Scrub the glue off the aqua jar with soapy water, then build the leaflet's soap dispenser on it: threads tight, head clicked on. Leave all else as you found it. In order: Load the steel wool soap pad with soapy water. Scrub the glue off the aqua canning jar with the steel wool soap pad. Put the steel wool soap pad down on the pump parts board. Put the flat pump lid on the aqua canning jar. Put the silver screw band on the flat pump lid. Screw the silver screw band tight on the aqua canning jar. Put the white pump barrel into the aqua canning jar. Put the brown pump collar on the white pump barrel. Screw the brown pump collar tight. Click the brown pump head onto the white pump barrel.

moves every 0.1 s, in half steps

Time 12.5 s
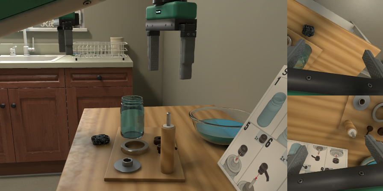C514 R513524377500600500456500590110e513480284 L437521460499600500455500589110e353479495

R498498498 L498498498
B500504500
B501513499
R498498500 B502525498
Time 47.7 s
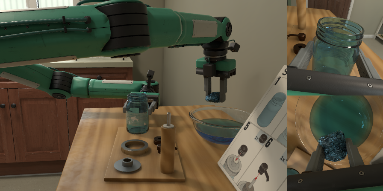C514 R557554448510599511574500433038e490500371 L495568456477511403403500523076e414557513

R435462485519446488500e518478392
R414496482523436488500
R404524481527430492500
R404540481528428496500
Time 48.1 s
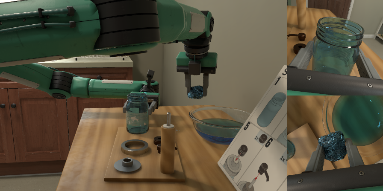C514 R540552445509595531596500472038e493499345 L495568456477512403403500523076e414557514

R406550483530428500500
R406556483530428502500
R408560483529432506500
R412562481523440508500
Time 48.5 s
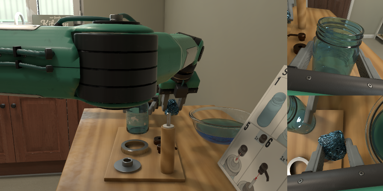C514 R520563441487586550597500525038e491514328 L495568456477512403403500523076e414557514

R427554484517458507500
R449540488508478503500e493532483
R471522494502492502500e498512496
R488510499e500504502
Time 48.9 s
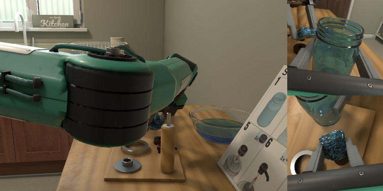C514 R509572439474581553590500544038e490522323 L495568456477512403403500523076e414557513

R496502500
hold
hold
hold
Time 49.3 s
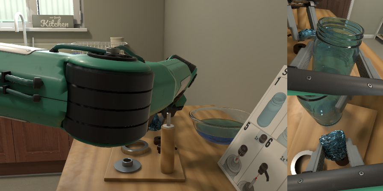C514 R509573439474581553590501544038e490522323 L495568456477511403403500523076e414557514

hold
hold
R498498502
hold
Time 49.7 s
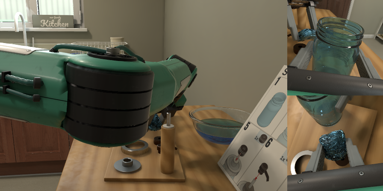C514 R509573439474581553590501544038e490522323 L495568456477511403403500523076e414557514

hold
hold
R492498507
R487498515
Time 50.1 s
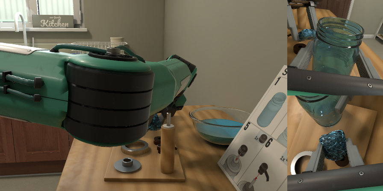C514 R508573439474581553590501544038e490522324 L495568456477511403403500523076e414557514

R478500528
R473502536502500500500
R471502540
R471506536
